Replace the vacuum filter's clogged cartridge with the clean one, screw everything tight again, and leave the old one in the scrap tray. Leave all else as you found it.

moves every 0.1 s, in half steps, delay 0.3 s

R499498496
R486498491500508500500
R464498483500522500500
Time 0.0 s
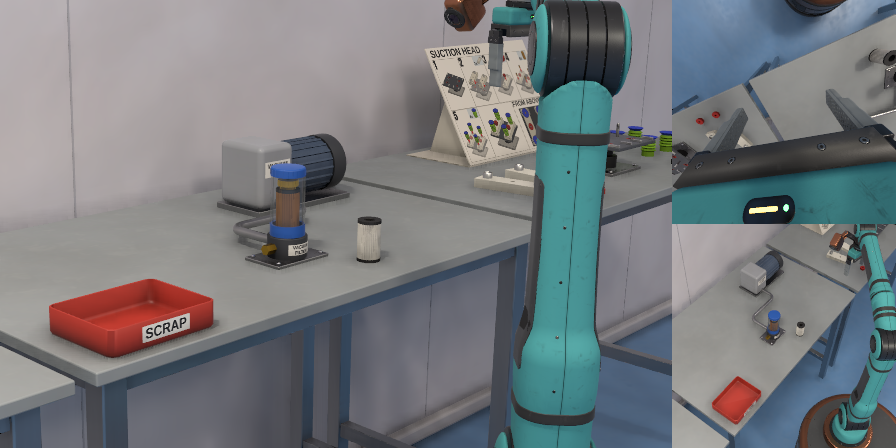C515 R581560737500600500421500438110

R433496471500538500500
R404496460502554500500
R384496452502566500500
R375498448502572500497
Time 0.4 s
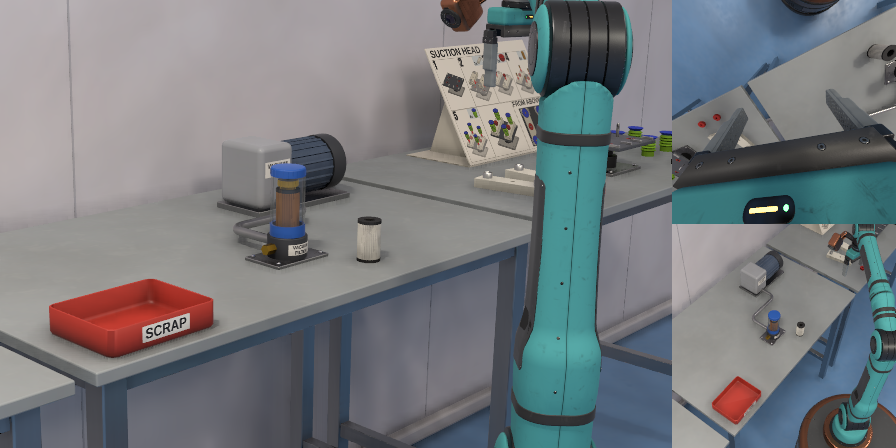C515 R576560735500600500415500447110

R371498446500574502500
R371498446500574502497
R370498444500572502500
R371498446500572502500
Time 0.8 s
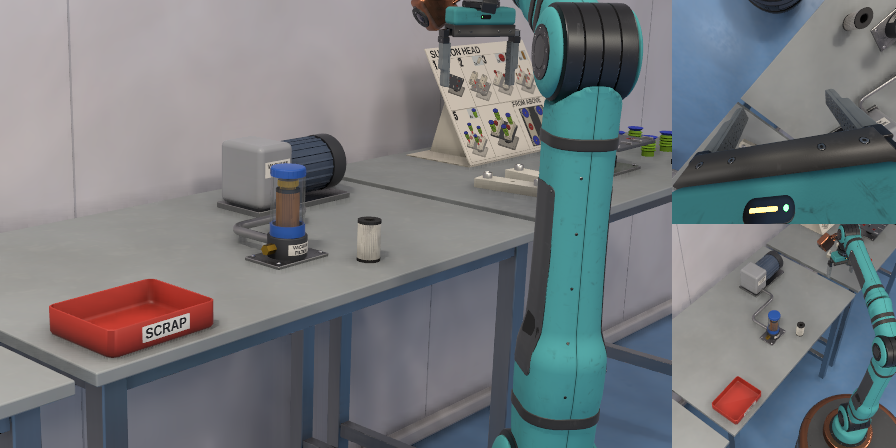C515 R556560727501600500401501484107

R370498444500572502500
R371498446500572502500
R371498446500572502500
R371498446500572502497
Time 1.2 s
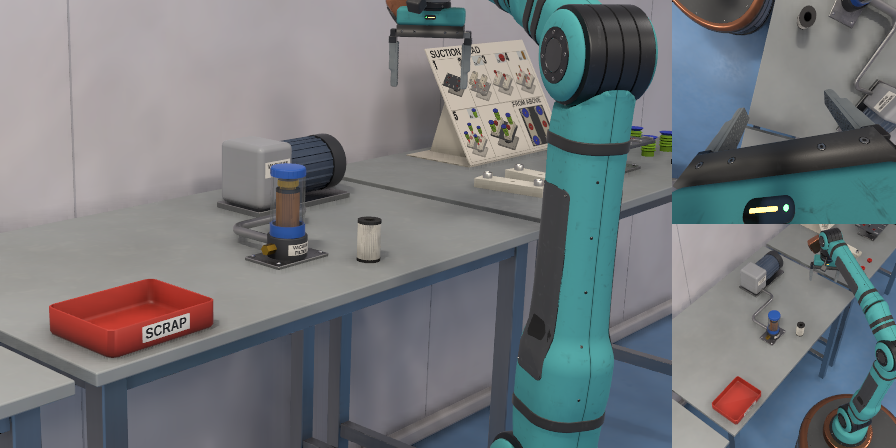C515 R535560718501600500403501526106

R369498447500572502500
R369498447498572502497
R369498447498574502500
R371500446498576502500
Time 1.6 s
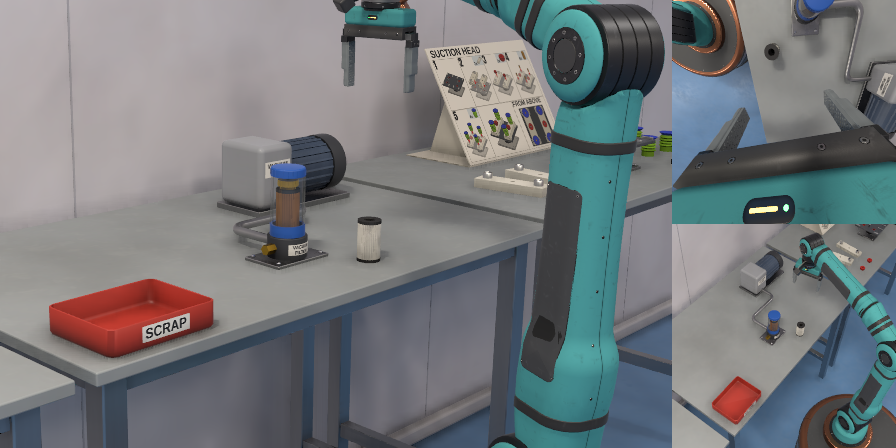C515 R513560709501600501422500563103

R382512450500580502500
R400530459500586502500
R429556470498594500500
R458582482498602500500
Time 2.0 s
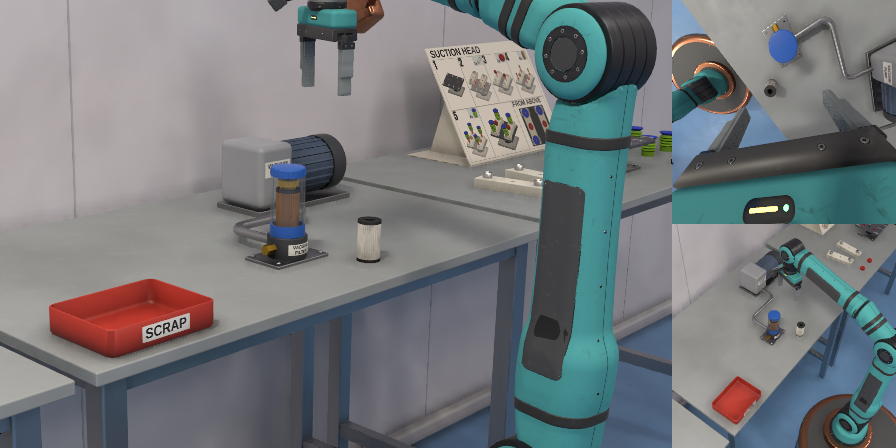C515 R492560701500600501457499590102

R482588491498594502500
R495578495500578502500
R502552498500554502500
hold
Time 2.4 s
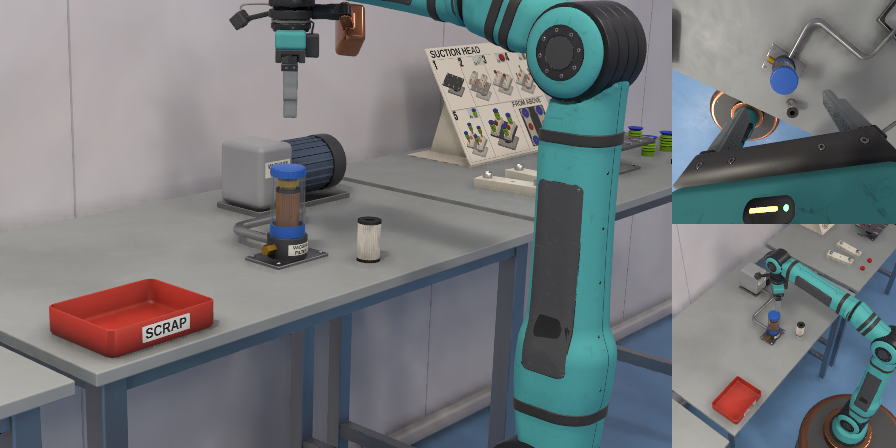C515 R482572697501600500512500599102

R502510500
hold
hold
hold
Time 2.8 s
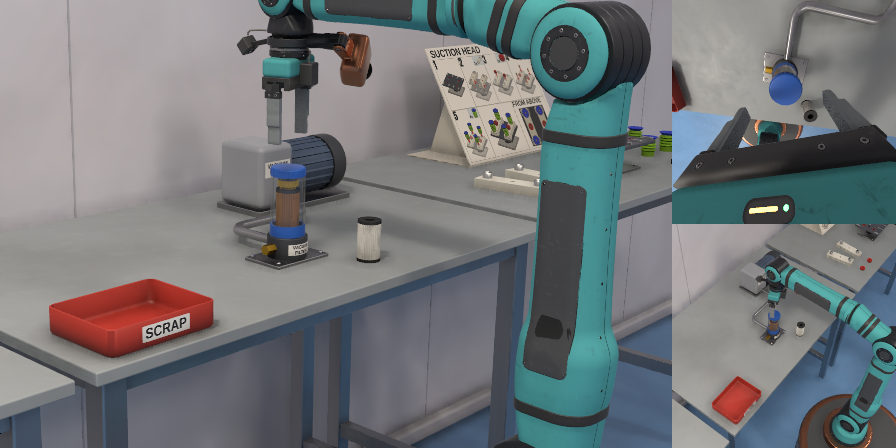C515 R482579697500600500535500594102

hold
hold
R502496498
R502494498
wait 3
R502502500500502500496
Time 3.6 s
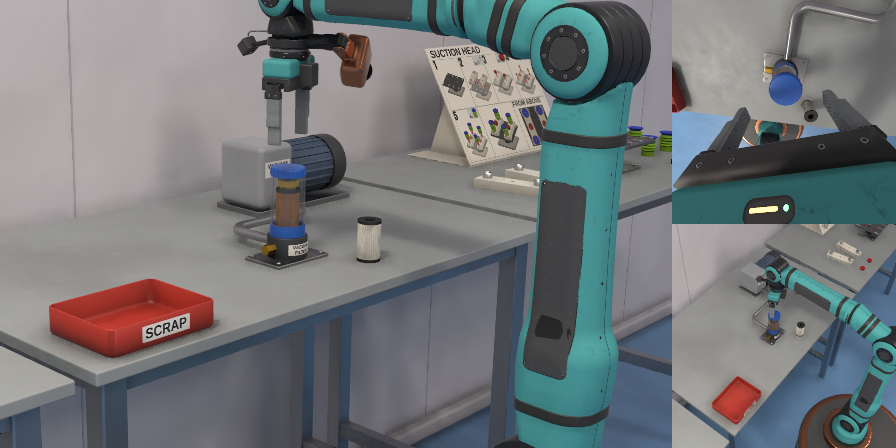C515 R482579696500600500534500594102

R502524502500508500500
R503548504500514500494
R503568504500520500500
R502576502500524500494
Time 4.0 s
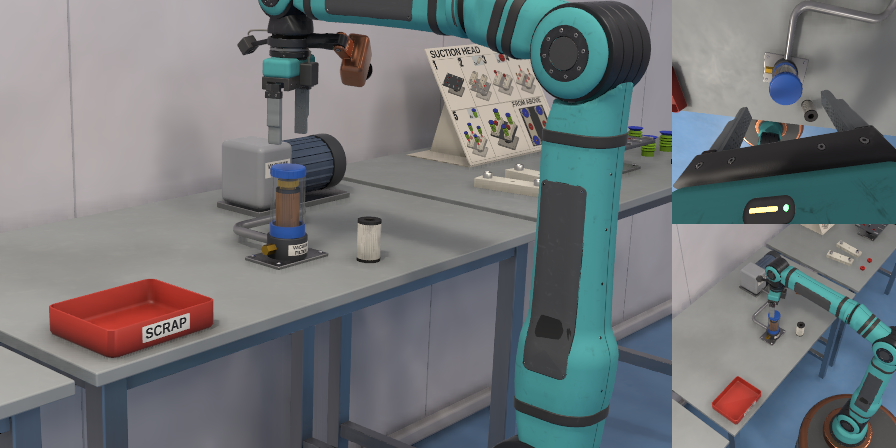C515 R482580697500600500536500593098

R502572500500524500500
R502562500500520500493
R502548500500514500500
R502536500
